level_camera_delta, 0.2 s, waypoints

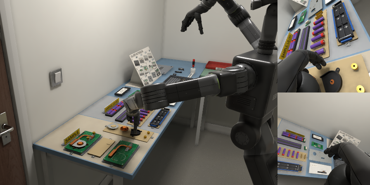R 285 174 1334, 0 100 0, -70 0 71, 96, tips 15 -12 123, 21 106 124, 4 106 125, -13 107 122, -28 104 102. L 1 684 1199, 0 100 1, -6 1 -100, 69, tips 15 -5 124, 23 -88 125, 7 -88 125, -10 -40 66, -22 -39 60. Base. Camera 725, 1 37 93, 100 -3 0

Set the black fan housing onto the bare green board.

R500500500 L499513499499500499499t500499500i500500500m500501500r500500500l500500500 B500500500
